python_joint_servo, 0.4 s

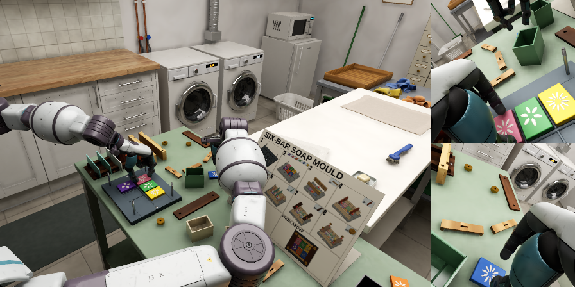R joints 124 40 -76 80 89 -64 -6, 920 -145 60, 0 0 -100, 70 71 0, 16, tips 21 32 153, 23 83 155, 9 54 93. L joints 131 46 -88 123 62 -73 67, 702 51 46, 0 -6 -100, -97 25 -1, 22, tips 21 -29 153, 22 -87 155, 9 -54 86. Torso joints 257. Base. Camera 116 -647 728, 72 46 -52, 56 -83 4
right.servo_j([2.163, 0.692, -1.329, 1.392, 1.558, -1.117, -0.112])
right.gripper.move(0.016)
right.move_thumb(0.021, 0.032, 0.153)
right.move_index(0.023, 0.083, 0.155)
right.move_middle(0.009, 0.054, 0.093)
left.servo_j([2.293, 0.810, -1.535, 2.144, 1.087, -1.280, 1.177])
left.gripper.move(0.022)
left.move_thumb(0.021, -0.029, 0.153)
left.move_index(0.022, -0.087, 0.155)
left.move_middle(0.009, -0.054, 0.086)
torso.move(0.257)
base.move(0.000, 0.000, 0.000)

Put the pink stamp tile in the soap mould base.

right.servo_j([2.146, 0.700, -1.360, 1.423, 1.540, -1.074, -0.087])
right.gripper.move(0.010)
right.move_thumb(0.021, 0.037, 0.153)
right.move_index(0.023, 0.078, 0.155)
left.servo_j([2.310, 0.815, -1.522, 2.131, 1.113, -1.285, 1.154])
left.gripper.move(0.026)
left.move_thumb(0.021, -0.025, 0.153)
left.move_index(0.022, -0.090, 0.155)
left.move_middle(0.009, -0.054, 0.092)
torso.move(0.254)
